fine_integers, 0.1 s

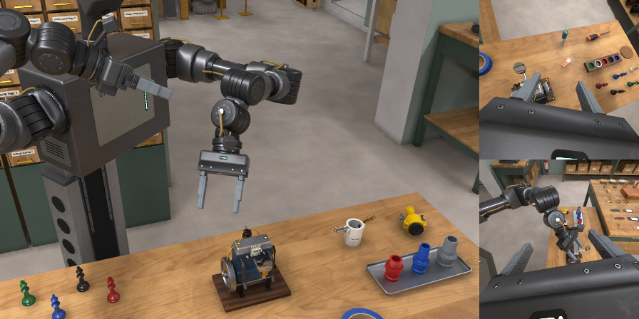R 377 -130 533, 51 70 -50, 86 -48 20, 110. L 513 -105 269, 26 -62 -74, -92 -38 0, 70. Camera 1009 -788 927, -46 71 -53, 84 55 1
37737,-13045,53324,-20389,-13597,-13335,11000,51348,-10455,26930,21721,-14531,8326,7006

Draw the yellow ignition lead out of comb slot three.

done
